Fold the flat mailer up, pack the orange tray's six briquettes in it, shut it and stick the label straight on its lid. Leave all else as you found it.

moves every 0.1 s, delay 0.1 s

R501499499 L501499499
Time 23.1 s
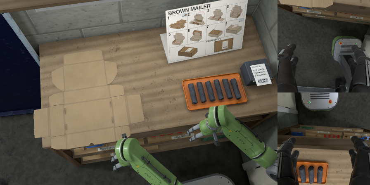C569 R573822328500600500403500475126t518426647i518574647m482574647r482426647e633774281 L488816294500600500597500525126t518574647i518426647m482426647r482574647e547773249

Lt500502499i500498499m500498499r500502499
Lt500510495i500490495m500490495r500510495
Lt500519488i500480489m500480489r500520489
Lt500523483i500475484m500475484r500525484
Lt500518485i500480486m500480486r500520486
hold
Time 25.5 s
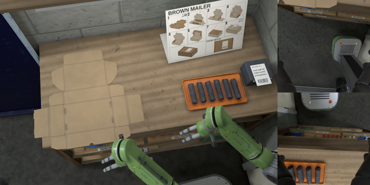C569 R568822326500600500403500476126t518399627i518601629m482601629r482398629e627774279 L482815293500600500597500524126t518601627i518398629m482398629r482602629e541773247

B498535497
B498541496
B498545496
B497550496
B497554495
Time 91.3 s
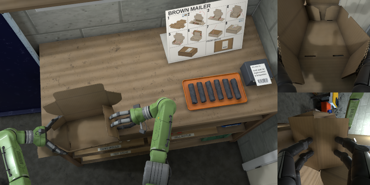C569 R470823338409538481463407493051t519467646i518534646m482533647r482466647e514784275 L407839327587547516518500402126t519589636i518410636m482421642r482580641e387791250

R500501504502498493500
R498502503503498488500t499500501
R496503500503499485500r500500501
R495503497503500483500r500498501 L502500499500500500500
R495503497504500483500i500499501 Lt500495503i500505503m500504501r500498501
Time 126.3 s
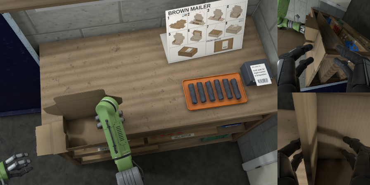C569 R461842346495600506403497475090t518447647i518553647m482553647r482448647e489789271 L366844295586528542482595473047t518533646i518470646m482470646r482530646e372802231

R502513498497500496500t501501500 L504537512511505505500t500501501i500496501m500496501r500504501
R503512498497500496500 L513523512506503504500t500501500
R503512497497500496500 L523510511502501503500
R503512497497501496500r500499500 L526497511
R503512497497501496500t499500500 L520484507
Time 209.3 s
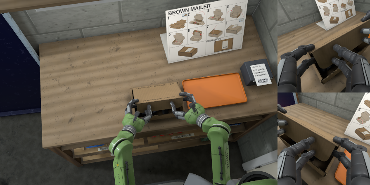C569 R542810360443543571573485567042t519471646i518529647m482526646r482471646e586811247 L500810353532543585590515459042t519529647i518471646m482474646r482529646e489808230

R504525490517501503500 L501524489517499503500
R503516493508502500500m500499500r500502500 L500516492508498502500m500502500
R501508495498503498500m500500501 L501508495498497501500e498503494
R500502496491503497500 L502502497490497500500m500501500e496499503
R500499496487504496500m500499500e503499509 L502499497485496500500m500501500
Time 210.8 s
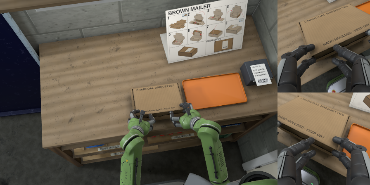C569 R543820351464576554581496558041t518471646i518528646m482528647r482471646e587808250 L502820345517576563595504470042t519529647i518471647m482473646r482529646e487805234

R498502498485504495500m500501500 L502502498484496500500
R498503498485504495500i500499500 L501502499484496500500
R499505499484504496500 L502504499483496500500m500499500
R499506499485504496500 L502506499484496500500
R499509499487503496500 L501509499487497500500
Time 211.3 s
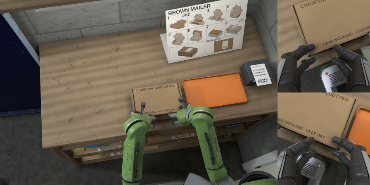C569 R543823350475591534585504552041t519471646i518528646m482528647r482471646e582801263 L503823344513591540597496477042t519529647i518471647m482472646r482529646e488798248

R499510498490502497500i500501500 L501510499490498500500
R500506498 Le501499508
hold
Ri500502501 Li500499500
hold
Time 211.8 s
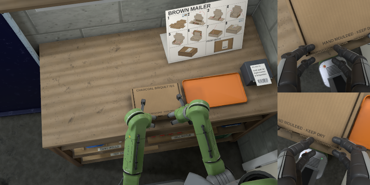C569 R543826350479595524587507549041t519471646i518527646m482528647r482471646e580798269 L503826343512595529598494480042t519529647i518472647m482471646r482529646e489795254

hold
R500489501t500501500i500500501m500499500r500501500 L500493501t500498500i500501500m500501500r500499500
R501478503500501500500t500505500i500496500m500495500r500505500 L499485502500500499500t500492500i500507500m500507500r500493500
R505473511501500499500i500495500 L499480503500501499500t500488500i500512500m500512500r500489500e500495509
R511477520503497497500t500505500r500505500 L499480503501504499500t500488500i500512500m500512500r500489500
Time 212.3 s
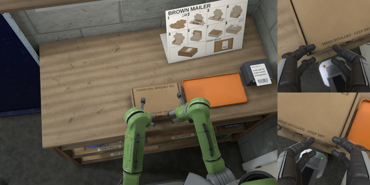C569 R543820351479595524587507549037t519473646i518526647m482526647r482473646e580795270 L503822344513595529598493480034t519525647i518474647m482474646r482526646e489794255

R519486537506494495500t500503499i500494499m500495499r500505499 L499482505501507499500t500496499i500506499m500506499r500494499
R527494551509492493500t500509497i500486496m500486496r500514496 L498483508502510499500t500485494i500521492m500521492r500479492
R532499559511491492500t500502499i500496499m500497499r500503499 L497487513503514499500t500498500i500502500m500503500r500497500
R536500560512490491500t500499501i500503501m500503501r500497501 L496491516503518498500t500492498i500511497m500510497r500490497
R545500554513490490500 L495494517504520497500t500506503i500493504m500493504r500507504
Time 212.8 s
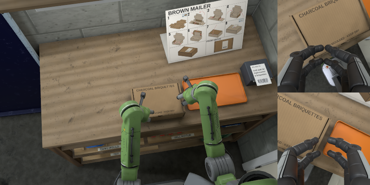C569 R555816374485593533580491559019t519481645i518516645m482517644r482483644e578793284 L502814349520593530593492463003t519510645i518491644m482491644r482509644e488791261

R555500544514489490500 L495494517504521497500
R563499531515488489500 L496494517505521498500
R569499521516488489500t500499500 L496493517505521498500
R571500514516488489500 L496494517505521498500i500498500
R572501509516487488500 L495494518504521497500i500499500m500499500
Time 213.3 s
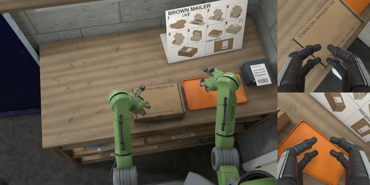C569 R589815395493584554561461569029t519477646i518522647m482523646r482477646e588798292 L500811359536590525569492428013t519515647i518486647m482486647r482515646e484787274

R572501501517486487500 L495494519504521497500
R572500491518485486500 L495494519505521497500
R571499479519485485500 L496494518505521498500
R568498471520484484500 L495494517505520498500
R566499467520484484500 L495494515504518498500
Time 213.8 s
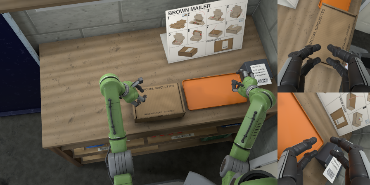C569 R625815390493565576529429564030t519477646i518522647m482523646r482477646e598807280 L498808369548587515537496407014t519515647i518485647m482485647r482515646e479781288

R565500466519484484500 L496496514504516498500
R561501470518485485500 L497497512503514498500
R553504476516486487500 L498497509503511499500
R537512489513490491500 L498497505502506500500
R521520500509494495500
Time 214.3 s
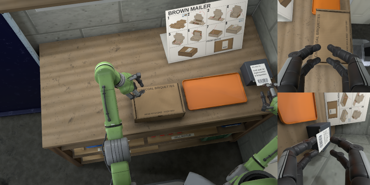C569 R652816378485544589497410544030t519477646i518522647m482523646r482477646e605811274 L497807375553585508516499401014t519515647i518485647m482485647r482515646e477776296

R507525509505498497500
R499524513503500499500
R496515509
R497505503
hold
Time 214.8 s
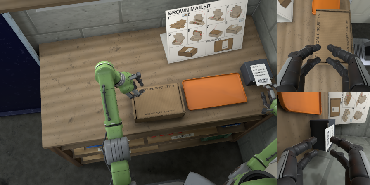C569 R655826382483538591494407537030t519477646i518522647m482523646r482477646e608812275 L496807375552585508515500401014t519515647i518485647m482485647r482515646e477775297

hold
hold
hold
R499498499
hold
L499499498
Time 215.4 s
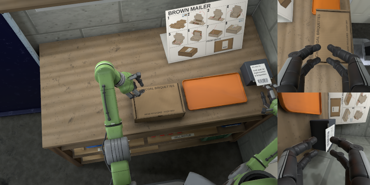C569 R655826382483538591494408537030t519477646i518522647m482523646r482477646e608812275 L496807375552585508515500401014t519515647i518485647m482485647r482515646e477776297

hold
hold
hold
R497499509501499500500
R495500519
R495501524
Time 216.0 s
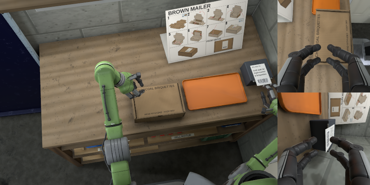C569 R655826383483538591493407537030t519477646i518522647m482523646r482477646e608812276 L496807375552585508515500401014t519515647i518485647m482485647r482515646e477776297

R496502522500500499500
R497501513
R498500504
hold
hold
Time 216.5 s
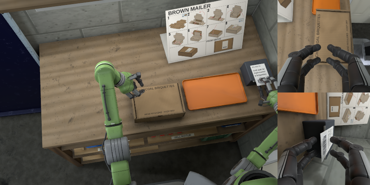C569 R653827393482538591493407537030t519477646i518522647m482523646r482477646e610811281 L496807375552585508515500401014t519515647i518485647m482485647r482515646e477776297

Rt500502500i500497500m500498500r500502500
Rt500504500i500495500m500495500r500505500
R500498499t500504500
Rt500504500i500495500m500495500r500505500
Rt500504500i500495500m500495500r500505500
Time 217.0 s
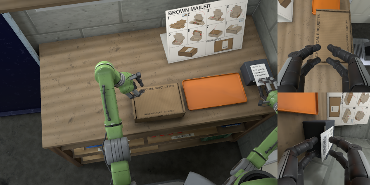C569 R653827392483538591493407537023t519480646i518519647m482519646r482481646e610811281 L496807375552585508515500401014t519515647i518485647m482485647r482515646e477776297

Rt500504500i500495500m500495500r500505500
Rt500504500i500495500m500495500r500505500
Rt500504500i500495500m500495500r500505500
Rt500504500i500495500m500495500r500505500
Rt500504500i500495500m500495500r500505500
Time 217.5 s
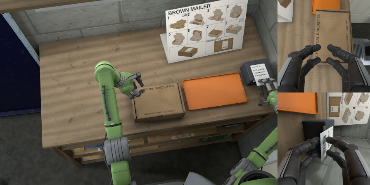C569 R653827392483537591493407537010t519486646i518512647m482513647r482487647e610811281 L496807375552585508515500401014t519515647i518485647m482485647r482515646e477776297

Rt500504500i500495500m500495500r500505500
Rt500504500i500495500m500495500r500505500
Rt500504500i500496500m500495500r500505500
Rt500504501i500499500m500500499
Rt500501500i500497499m500497499r500503499
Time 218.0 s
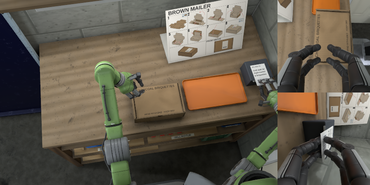C569 R653827392483537591493407537000t519491647i518507648m482508647r482492647e610811281 L496807375552585508515500401014t519515647i518485647m482485647r482515646e477776297

Rt500506497i500487494m500488494r500512494
Rt500512493i500477488m500478489r500520489
Rt500517490i500472484m500473485r500527484
hold
R499500499500500500500
